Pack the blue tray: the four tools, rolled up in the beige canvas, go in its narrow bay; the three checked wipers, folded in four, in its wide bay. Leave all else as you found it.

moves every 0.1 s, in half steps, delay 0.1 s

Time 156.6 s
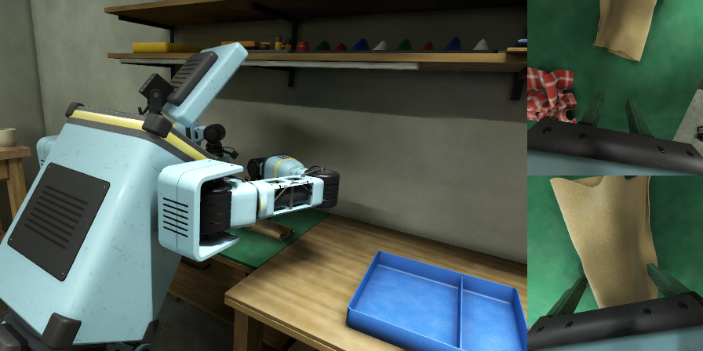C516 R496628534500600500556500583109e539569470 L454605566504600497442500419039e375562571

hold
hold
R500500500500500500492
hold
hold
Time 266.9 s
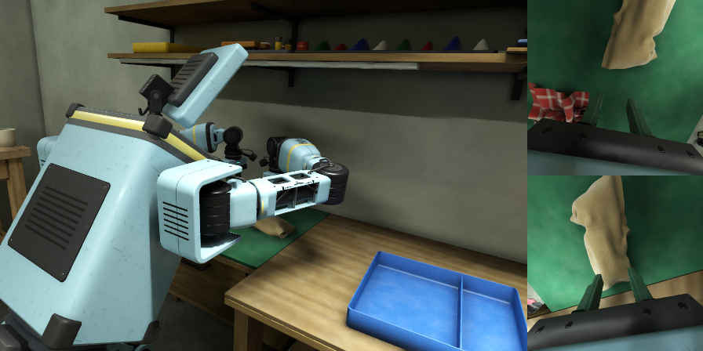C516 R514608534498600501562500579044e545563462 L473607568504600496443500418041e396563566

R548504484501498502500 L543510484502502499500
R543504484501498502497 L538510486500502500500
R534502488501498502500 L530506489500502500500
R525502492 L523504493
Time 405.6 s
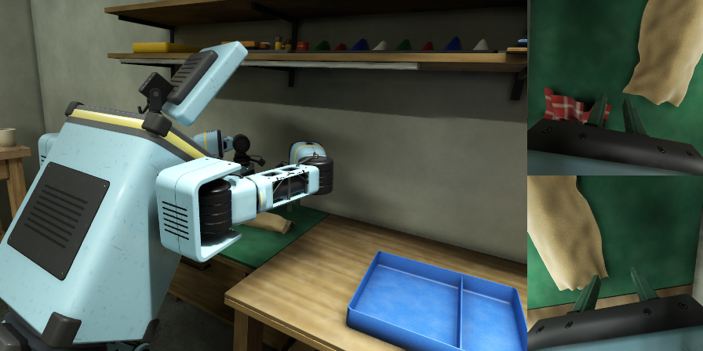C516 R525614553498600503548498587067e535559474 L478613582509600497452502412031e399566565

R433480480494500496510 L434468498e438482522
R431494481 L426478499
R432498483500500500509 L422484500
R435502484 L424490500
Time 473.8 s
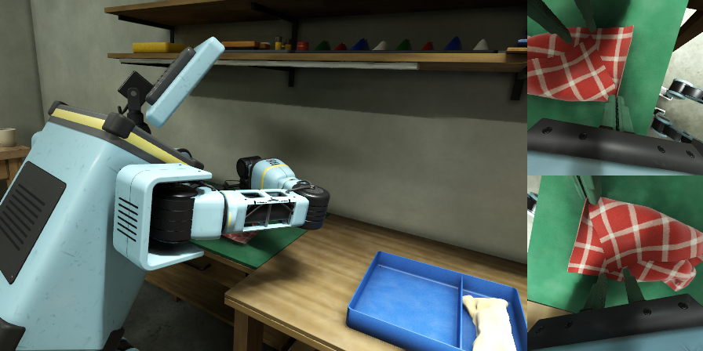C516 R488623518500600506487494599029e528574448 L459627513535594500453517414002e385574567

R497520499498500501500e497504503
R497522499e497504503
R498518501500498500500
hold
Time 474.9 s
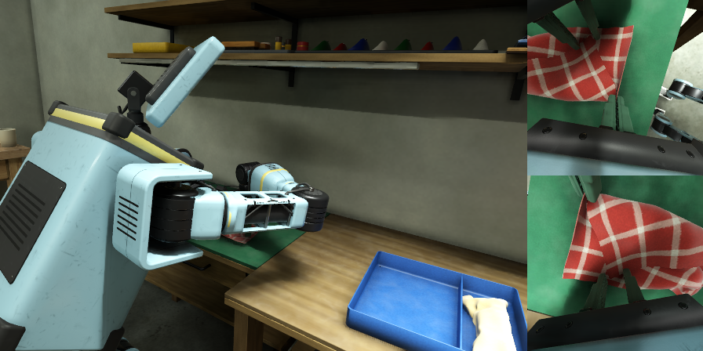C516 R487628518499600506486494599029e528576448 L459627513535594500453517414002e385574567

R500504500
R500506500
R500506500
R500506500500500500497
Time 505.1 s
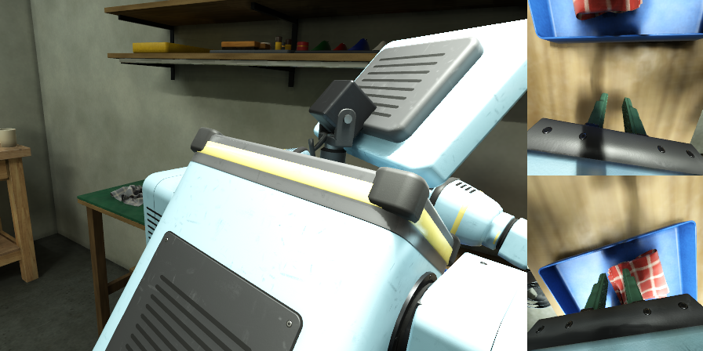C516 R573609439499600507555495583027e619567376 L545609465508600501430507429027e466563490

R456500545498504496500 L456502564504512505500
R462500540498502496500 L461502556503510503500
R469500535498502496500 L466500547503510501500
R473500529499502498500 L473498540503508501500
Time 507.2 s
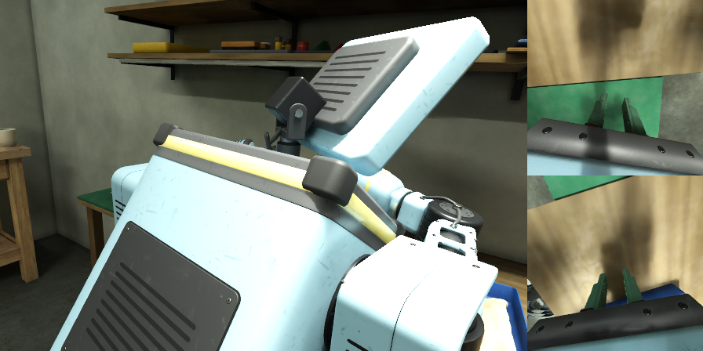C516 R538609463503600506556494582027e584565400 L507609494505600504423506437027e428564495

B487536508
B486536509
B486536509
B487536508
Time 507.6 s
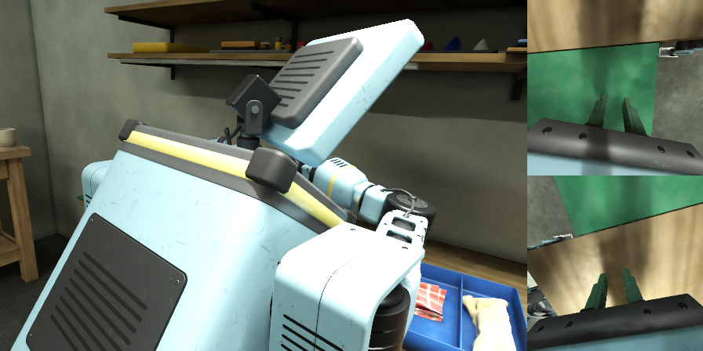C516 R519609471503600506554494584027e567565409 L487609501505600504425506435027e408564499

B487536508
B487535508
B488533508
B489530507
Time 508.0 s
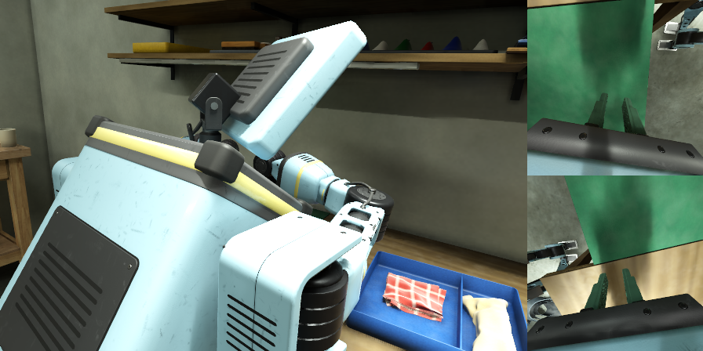C516 R500609478503600506552494585027e550565418 L468609508505600504426506433027e390564504

B490528506
B491525506
B492522505
B493518504
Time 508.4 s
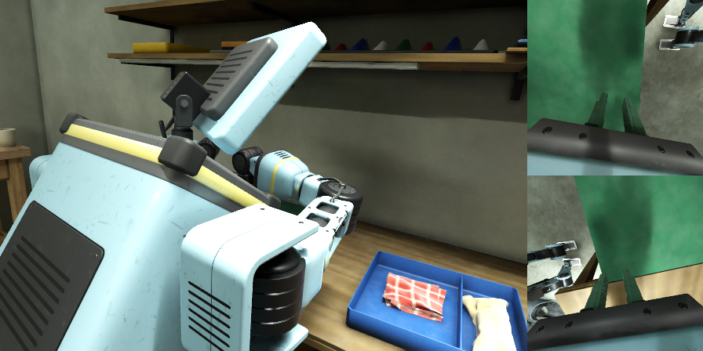C516 R487609483503600506550494586027e538565423 L454609512505600504428506431027e376564507

B495513503
B497509502
B499505501
hold
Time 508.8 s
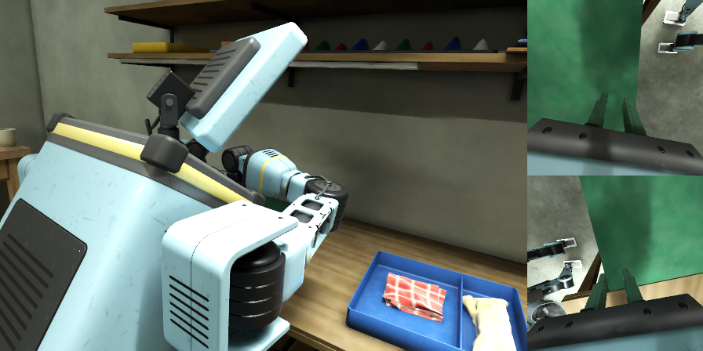C516 R482609485503600506550494586027e533565426 L449609514505600504428506431027e370564508

B500502501
B500505501
B501509502
B502512502
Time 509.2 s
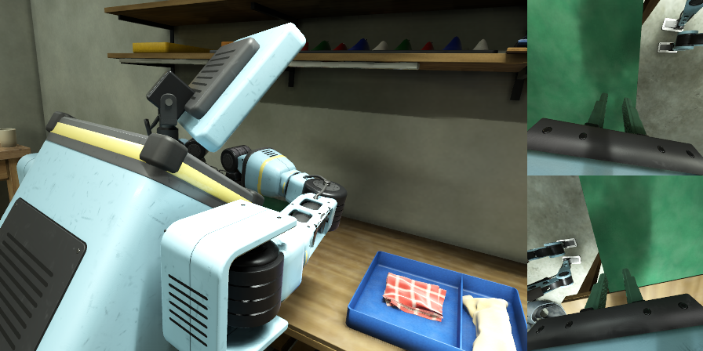C516 R480609486503600506550494587027e531565427 L448609515505600504428506431027e369564509

B502514503
B503516503
B503518503
B503521504
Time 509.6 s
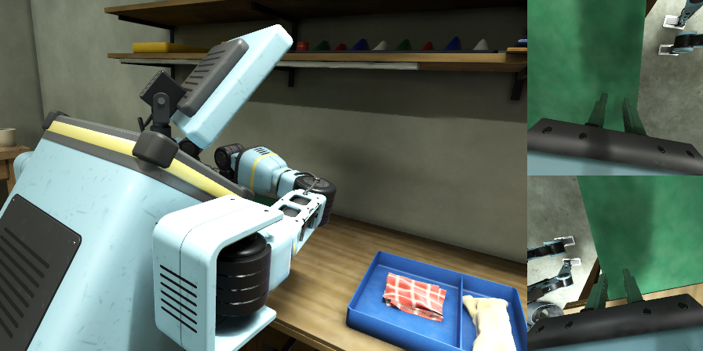C516 R474609492502600506549494587027e526565433 L441609520505600504429506430027e363564514

B503523505
B504526505
B505528505
B505529505
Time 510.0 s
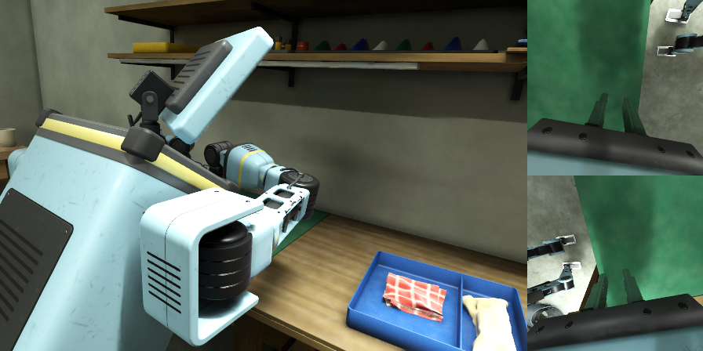C516 R465609501502600506547494588027e517565443 L431609529505600504430506429027e353564521

B505531506
B505532506
B505534506
B505536507
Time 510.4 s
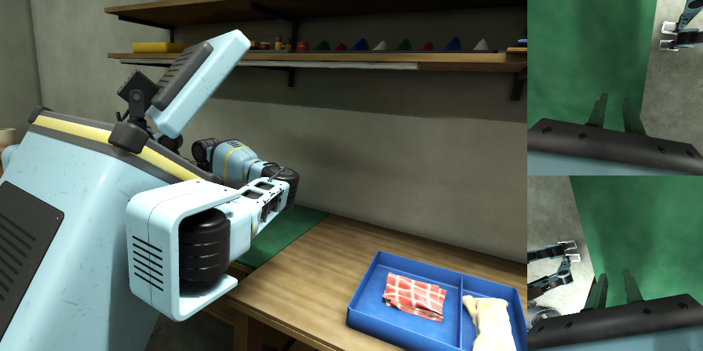C516 R452609512502600506546494589027e506565455 L419609539505600504431506428027e340564530

B505536507
B506537507
B506538507
B506539508
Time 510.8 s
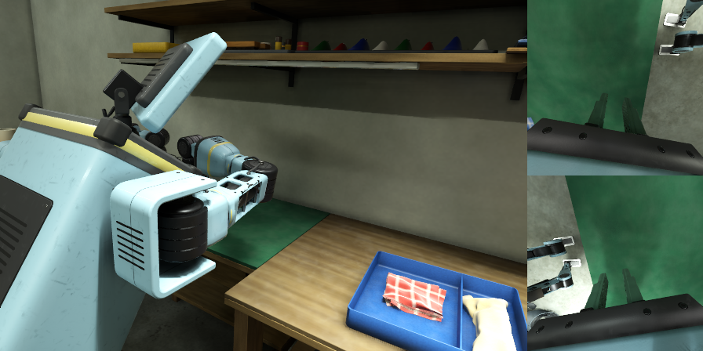C516 R438609524502600506544494590027e493565469 L403609551504600504433506426027e325564540

B506539508
B506539507
B506539507
B505539507
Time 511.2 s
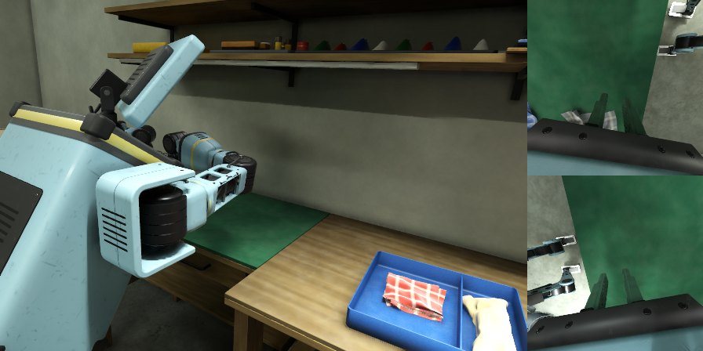C516 R422609537502600506542494591027e478565483 L387609563504600504435506425027e309564550

B505538507
B506538507
B506536507
B505535507
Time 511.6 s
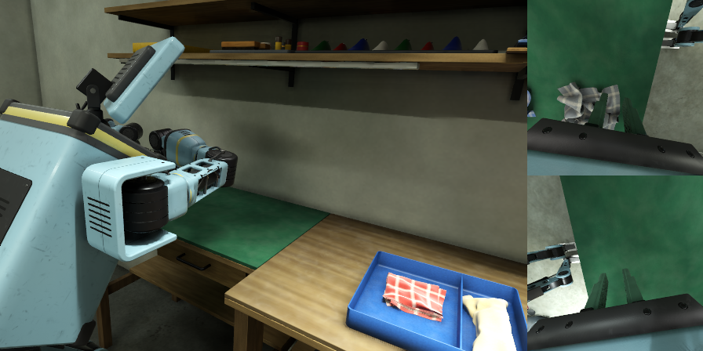C516 R407609549502600506540494592027e464565496 L371609574504600505436506423027e293564559

B505534507
B505533506
B505531506
B505530505
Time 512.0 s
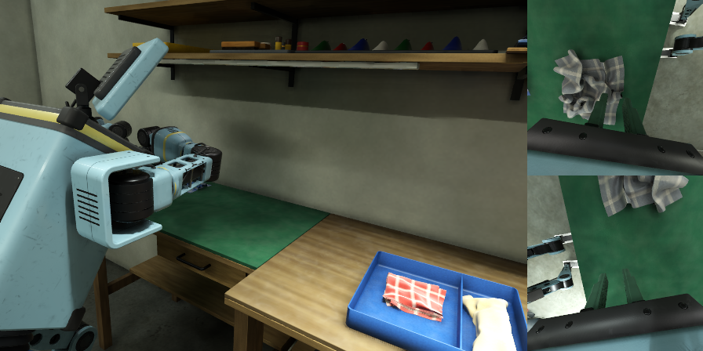C516 R393609559502600506538494592027e451565508 L357609584504600505438506422027e279564567

B504528505
B504525505
B504523505
B503521504
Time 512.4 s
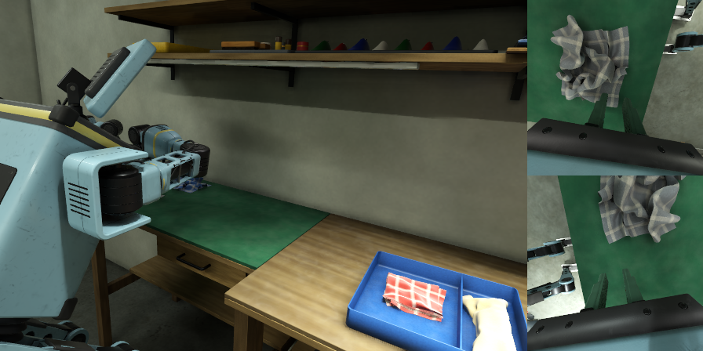C516 R382609567502600506536494593027e441565516 L346609591504600505439506421027e268564574

B503519503
B502516503
B502513503
B502511502
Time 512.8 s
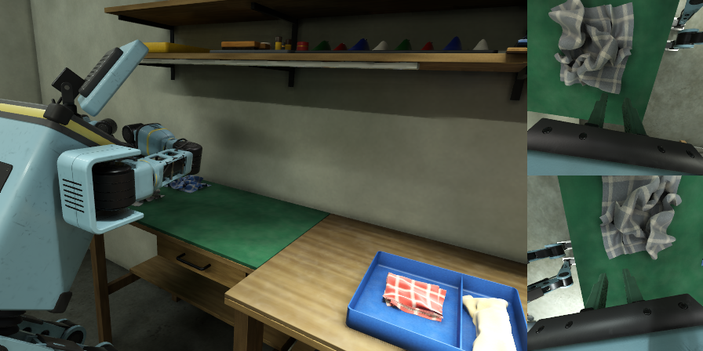C516 R375609572502600506536494593027e435565522 L338609595504600505440506420027e261564577

B501508501
B501505501
B501503501
hold
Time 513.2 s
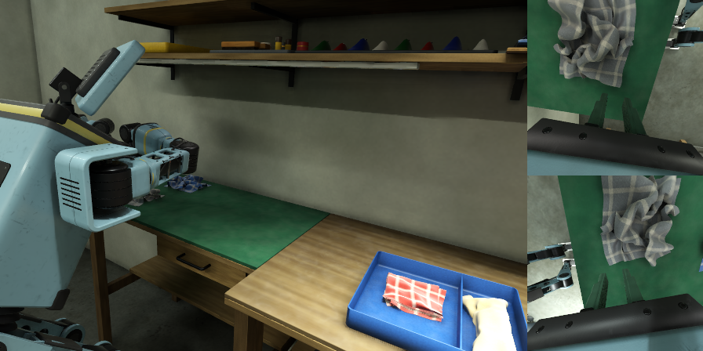C516 R373609574502600506535494593027e432565524 L336609597504600505440506420027e259564579

hold
hold
R501514497500498500500 L501514497
R503530497500496500500 L501530497
R505538496500496500500 L502538499
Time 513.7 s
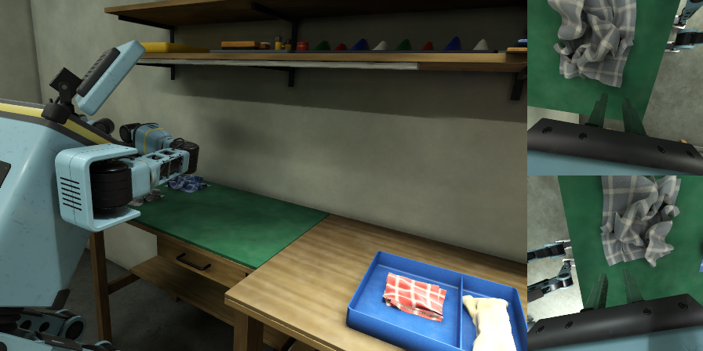C516 R373611574502600506534494594027e433567524 L336611597504600505440506420027e259565579

R504542494500496500500 L501542497
R504544494499496498500 L503544497
R503542497499496498500 L501542497
R501540497 L502540499
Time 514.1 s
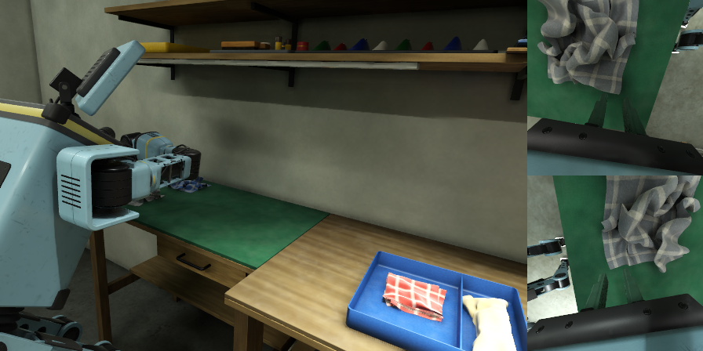C516 R374620573502600506531494595027e434572523 L336620596504600505440506420027e259569579

R502536499 L500534500
R502528499 L500526500
R500520500 L500520500
R500510500 L500512500
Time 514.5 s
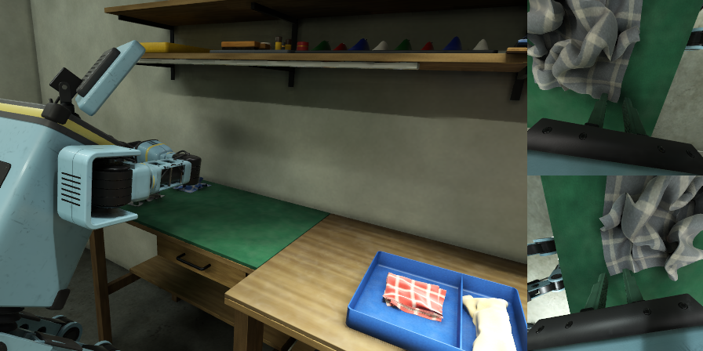C516 R374627572502600506531494595027e434576523 L336627596504600505440506420027e259572579

hold
R500500500
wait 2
R500502500 L500502500
R500504500
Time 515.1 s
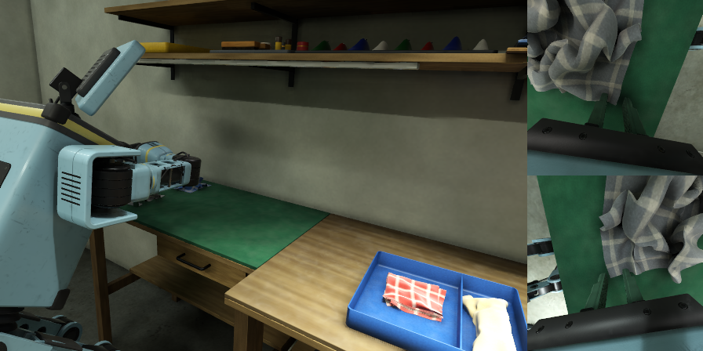C516 R374628572502600506531494595027e434576523 L337628596504600505440506420027e259572579

R500504500
R500504500 L500504500
R500504500
R501506502500500500494 L500504500500500500494
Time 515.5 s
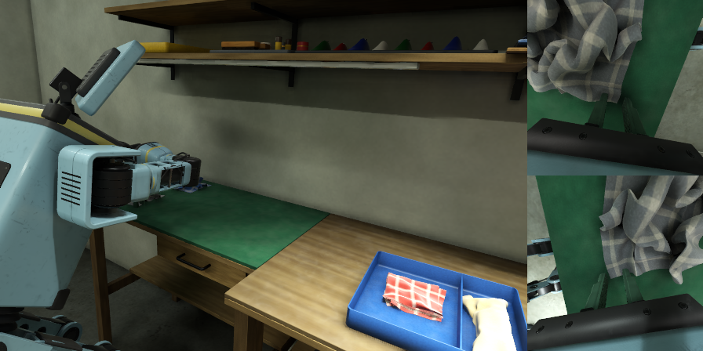C516 R374629572502600506531494595027e434576522 L337629596504600505440506420027e259572579

R502506504 L502504504
R503504507500500500493 L504506505500500500493
R504504509 L505504507
R504504509502500499494 L502504506498500501495
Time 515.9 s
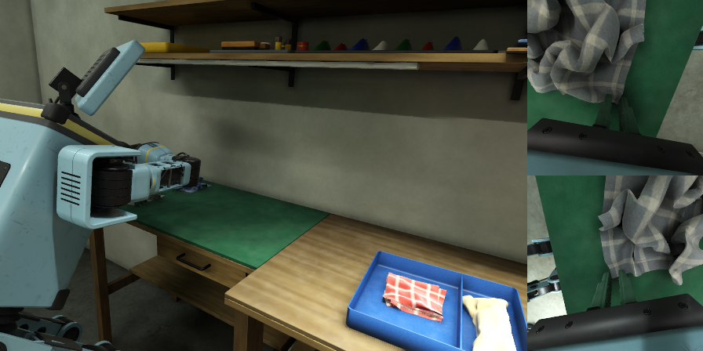C516 R374629573502600505530495595015e434577523 L337629597504600505440507420014e259572579

R504504509 L505504507
R504504509 L505504507
R504504509 L506504508500500500495
R504504509 L506504508
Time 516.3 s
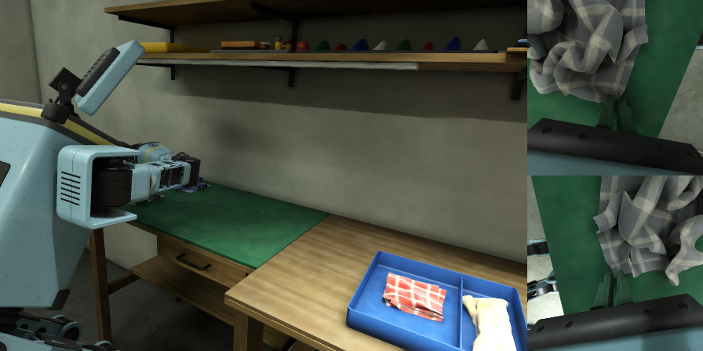C516 R374629574502600506530494595008e434577523 L338629598504600504440506420002e261572579

R503504507
hold
R502504504
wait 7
R502498504 L502498504
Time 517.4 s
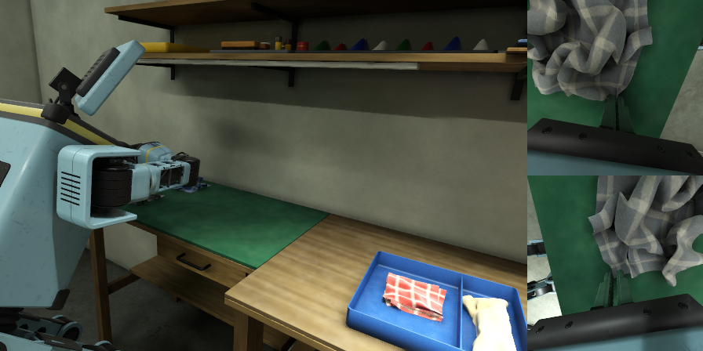C516 R375629575502600506530494595008e434576523 L338629598504600504440506420002e261572580

R502492504 L502492504
R500486500500500500495 L501486502
R499482498 L500482500
R500480500 L499480498
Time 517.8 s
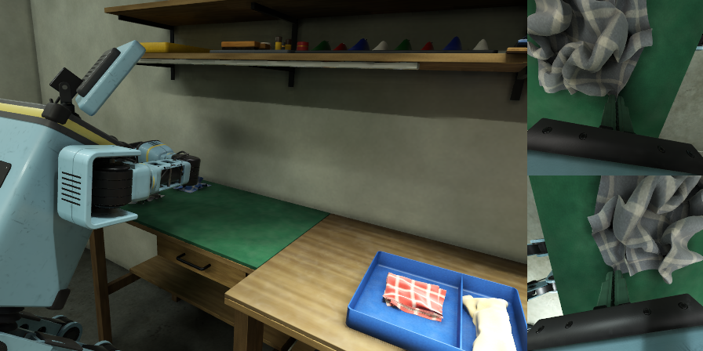C516 R375626575502600506530494595002e434575523 L338626599504600504440506420002e261571580

R498478501 L500478500
R498478501 L500478500
R500478500 L500480500
L500488500
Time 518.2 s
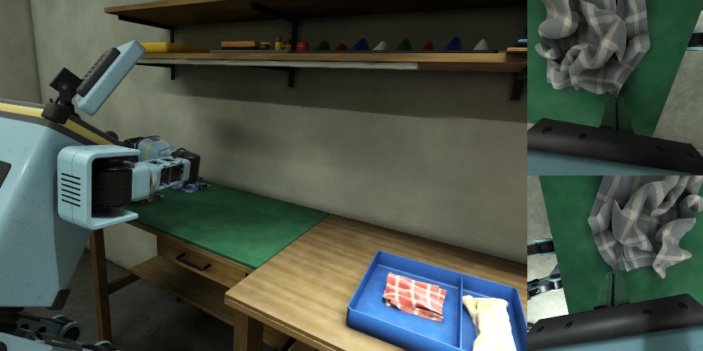C516 R375621575502600506530494595002e434573523 L338621599504600504440506420002e261570580

hold
R500500500
hold
R500498500500502500500 L500496500
R504484498500504504500 L501484497497498497500
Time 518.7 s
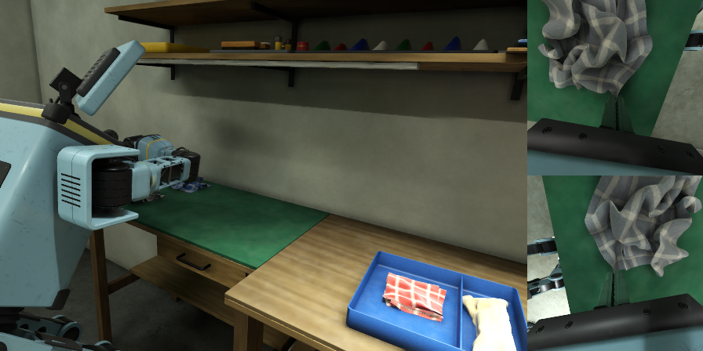C516 R375621575502600506531494595002e434572523 L338621599504600504440506420002e261570580

R509468496502506510500 L503468497493496494500
R514448492504510514500 L504450494490494491500
R519434490503512518500 L504434490488492488500
R521426489503514523500e550480479 L506426489485490485500
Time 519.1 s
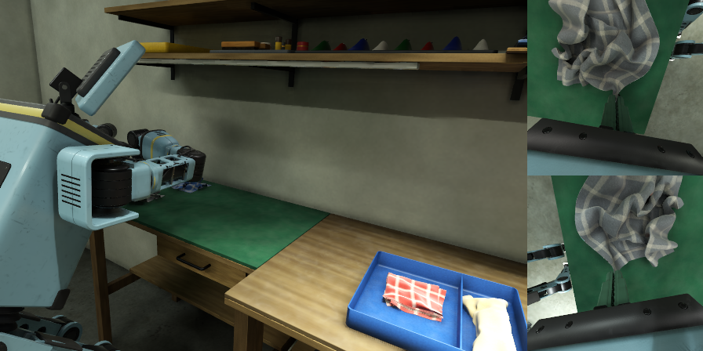C516 R378610574492599508538495592002e441570521 L339610597511599498444505417002e259567579

R523424488503514523500e549480477 L508424488483490485500
R527422486503514523500e548482475 L512420486485490485500
R527422482505512522500 L513422486485490485500
R528422479507508523500 L517424484485494480500e497476497
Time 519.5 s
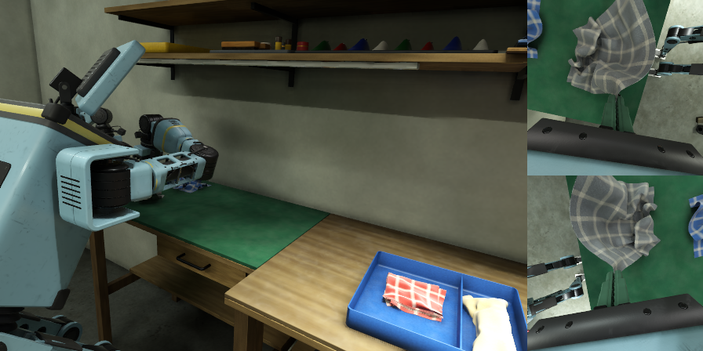C516 R383593570476596514548499588002e452566515 L341593594523596488451501413002e259563579

R530426479511502526500 L521426483485498476500
R532428478514500527500 L521428483485500474500
R534430477513500525500 L521430483485500474500
R532430478513500525500 L521432483485500476500
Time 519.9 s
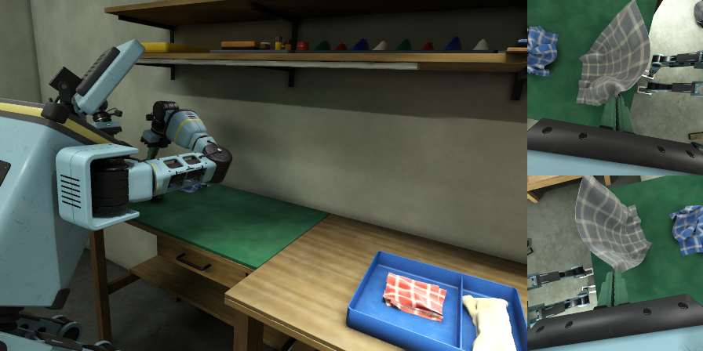C516 R391576565458588523549500587002e463566507 L346576590541588477452500413002e258560578

R531434476512500523500 L523434482486500478500
R528444479510500519500 L522442484489500479500
R525448483510500518500 L518448486490500482500
R522456484508500514500e513502486 L512458488492500486500e500490500
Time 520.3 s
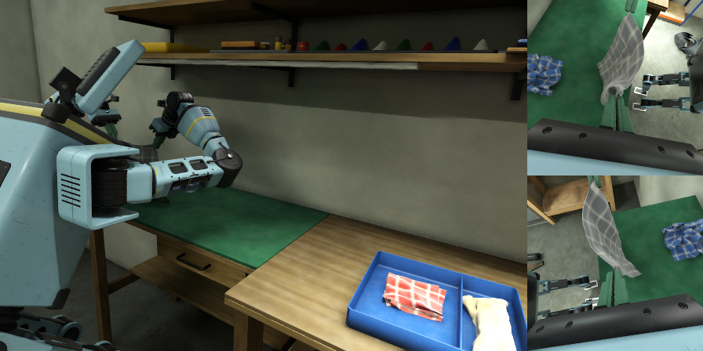C516 R397563561445578530549500587002e470567500 L350563587554578470451500413002e259559578

R518464486507500512500e519498479 L511464491493500488500
R513474490505500511500 L508472492493500490500
R510480493503500507500 L507480495497500493500
R506490498 L504490498498500496500
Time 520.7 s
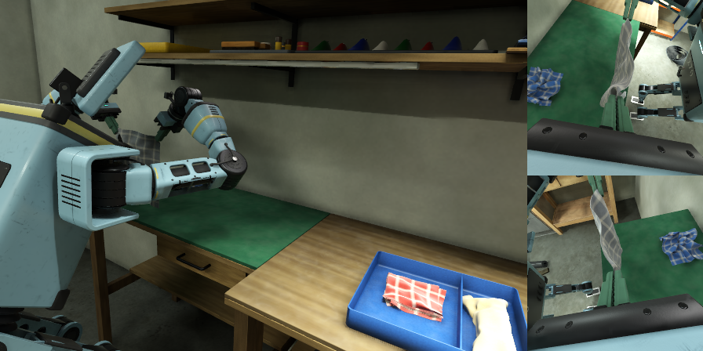C516 R400557558439572533549501587002e473567496 L352557585560573467451500413002e259558578

hold
L500500500
hold
hold
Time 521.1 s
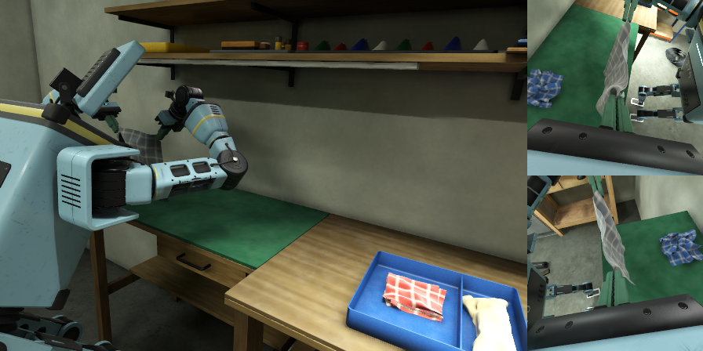C516 R400556558439572533549501587002e473567496 L352556585560572466451500413002e259557578

hold
hold
hold
hold
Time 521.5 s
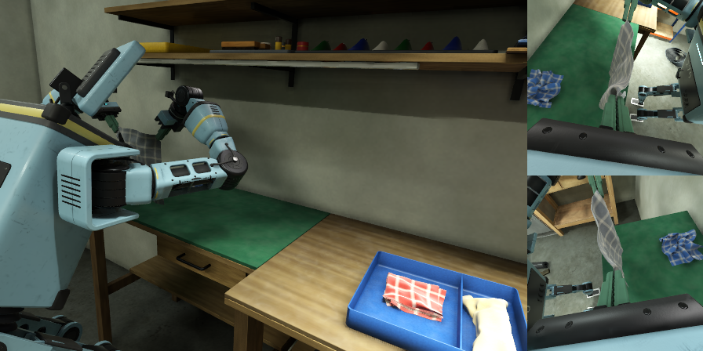C516 R400556558439572533549501587002e473567496 L352556585560572466451500413002e259557578

hold
hold
hold
hold
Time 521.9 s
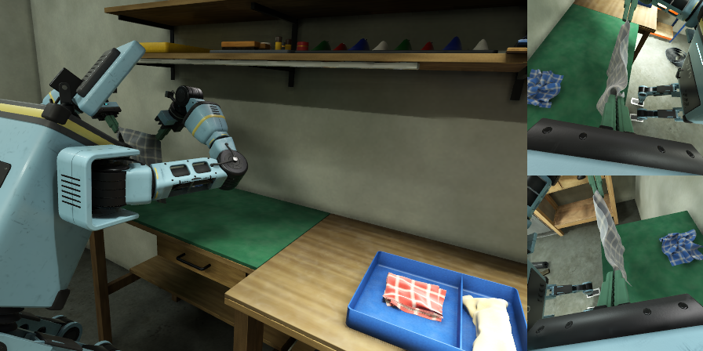C516 R400556558439572533549501587002e473567496 L352556585560572466451500413002e259557578

hold
hold
hold
R502500499 L498500501
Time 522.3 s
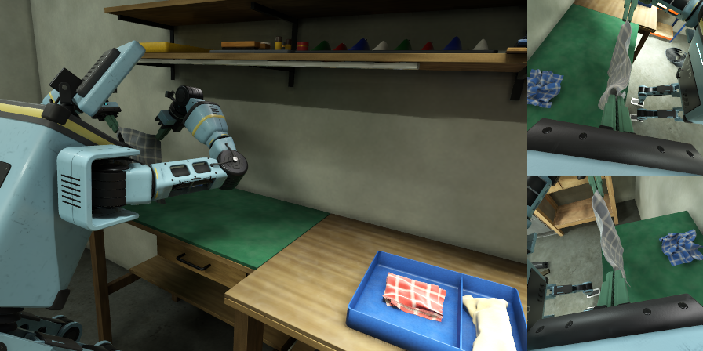C516 R400556558439572533549501587002e473567496 L352556585560572466451500413002e259557578

R505500496 L494500502
R507500495 L493500503
R507500497 L493500505
R507500497 L493500505
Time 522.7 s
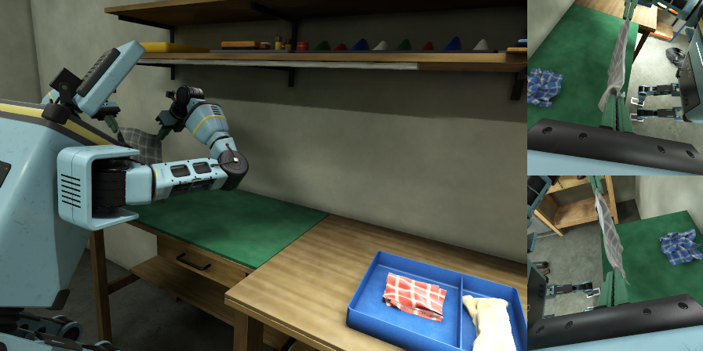C516 R402556557439572533549501587002e474567495 L351556585560572466451500413002e258558578

R507500497 L494500502
R507500497 L494500502
R507500497 L493500505
R508500494 L492500506
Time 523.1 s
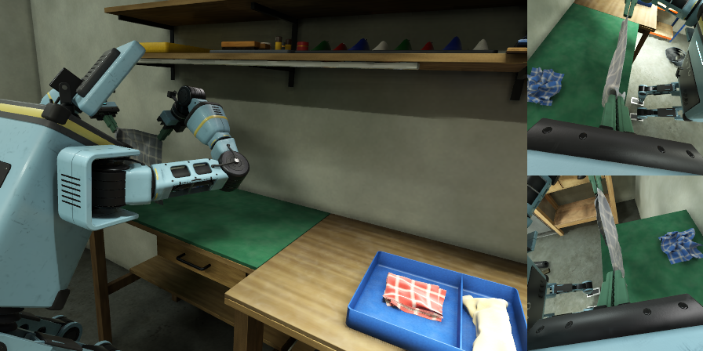C516 R403556557439572533549501587002e474567494 L350556586560572466451500413002e258558578

R498500501 L504500498
L505500496
hold
hold
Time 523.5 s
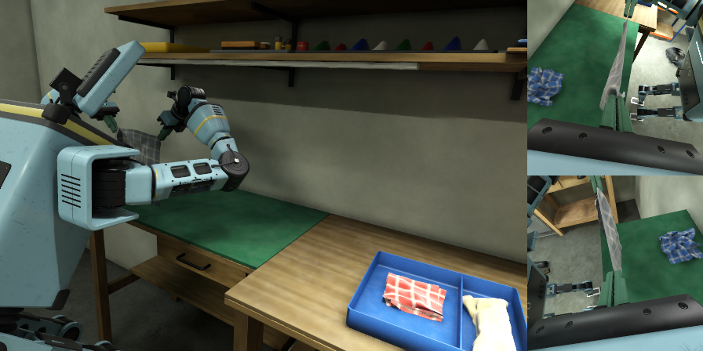C516 R403556557439572533549501587002e474567495 L350556586560572466451500413002e258558578

hold
hold
hold
hold
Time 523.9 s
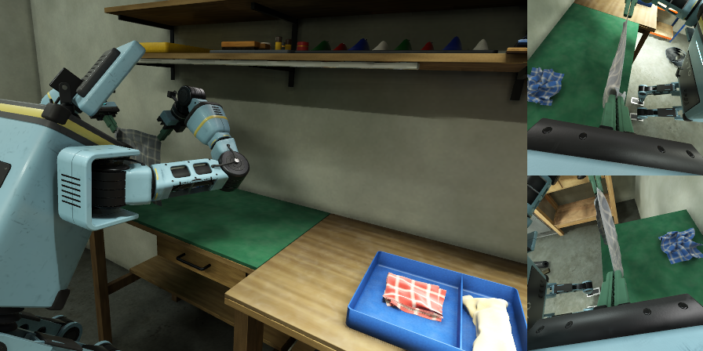C516 R403556557439572533549501587002e474567495 L350556586560572466451500413002e258558578

hold
hold
hold
hold
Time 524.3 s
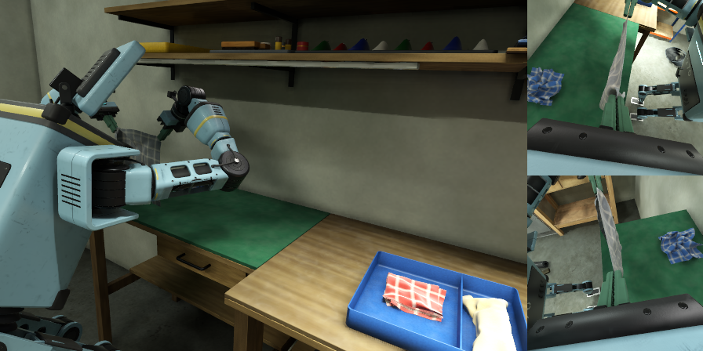C516 R403556557439572533549501587002e474567495 L350556586560572466451500413002e258558578

hold
hold
hold
hold
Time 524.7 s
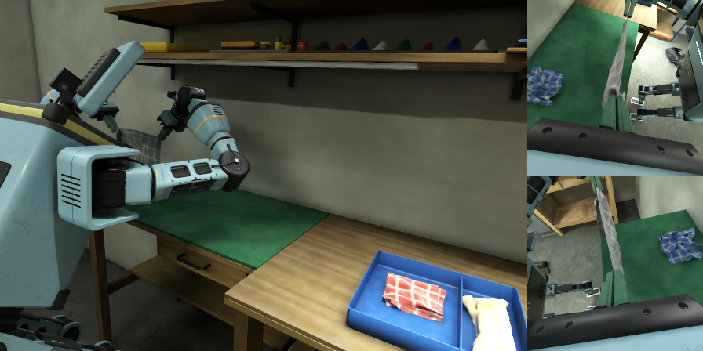C516 R403556557439572533549501587002e474567495 L350556586560572466451500413002e258558578

hold
hold
hold
hold
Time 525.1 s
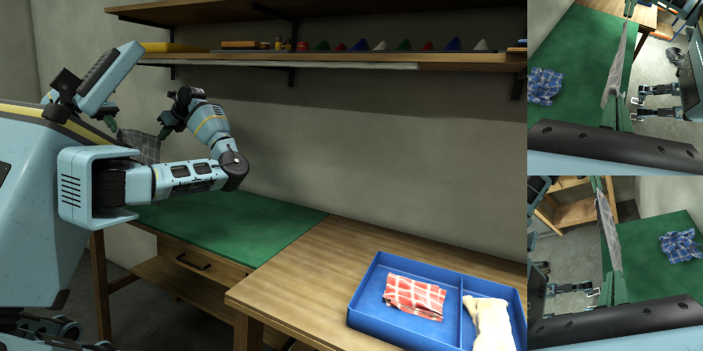C516 R403556557439572533549501587002e474567495 L350556586560572466451500413002e258558578

hold
hold
hold
hold
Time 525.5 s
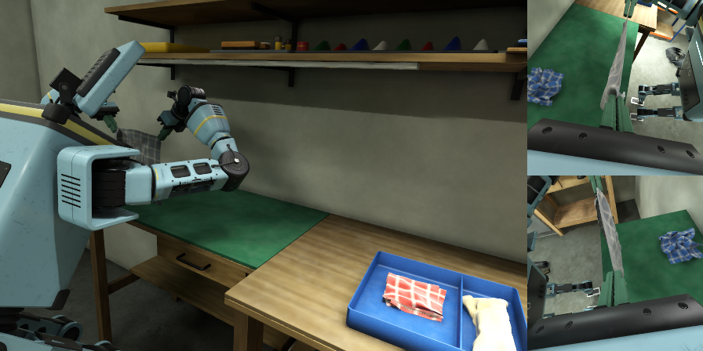C516 R403556557439572533549501587002e474567495 L350556586560572466451500413002e258558578

hold
hold
hold
hold
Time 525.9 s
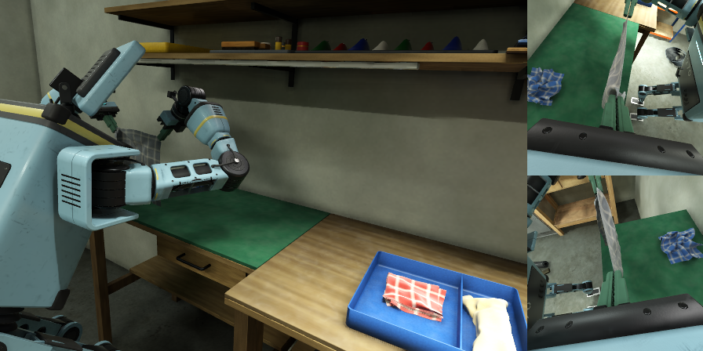C516 R403556557439572533549501587002e474567495 L350556586560572466451500413002e258558578

R500500500499500498500 L500500500502500506500
R499502498498500494500 L500500500507500512500
R498502496496500491500 L499502498510500519500
R498502496495500487500 L498504496515500524500
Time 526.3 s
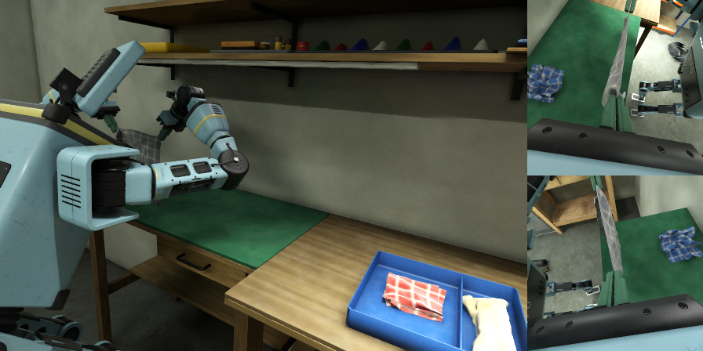C516 R403556556442575532549500587002e474566495 L350557586554579470451500413002e261556579

R498504496492500486500 L498504494515500526500
R497504497492500486500 L498504494514498527500
R497504497493500488500 L498504496513498525500
R498502496495500489500 L499502498514500522500
